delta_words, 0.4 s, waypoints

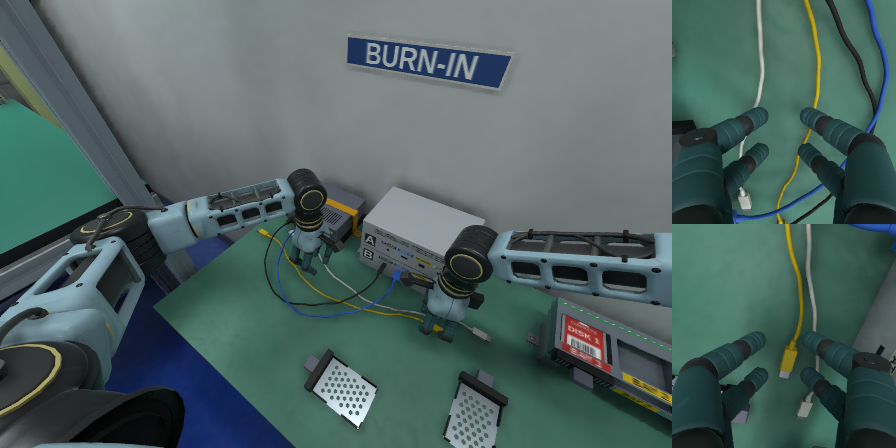R 204 524 250, -2 100 0, 34 1 94, 29, tips 19 -23 131, 19 23 131, -19 23 131, -19 -23 131. L -55 523 404, 1 100 -1, -65 0 -76, 26, tips 19 21 131, 19 -21 131, -19 -22 131, -19 21 131. Base. Camera 575, 0 70 72, 100 0 0

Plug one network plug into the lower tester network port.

R right 4 down 35 away 3 cw 2 open 1i500500500m500500500r500500500 L down 2 near 1 tipaway 0 close 1t500500500i500500500m500500501r500500501
